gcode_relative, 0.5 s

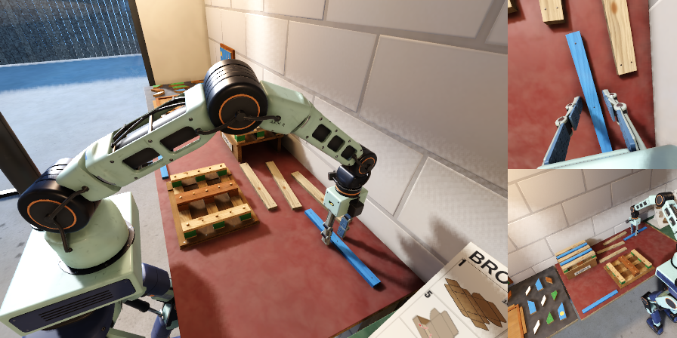R 633 -93 24, 0 1 -100, 100 6 0, 48. Base. Camera 219 -451 630, 31 75 -59, 92 -39 -1

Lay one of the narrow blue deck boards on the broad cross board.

G91 G1 X-0.5 Y-0.4 Z-0.7 A0.0 B0.0 C0.0 S7.5
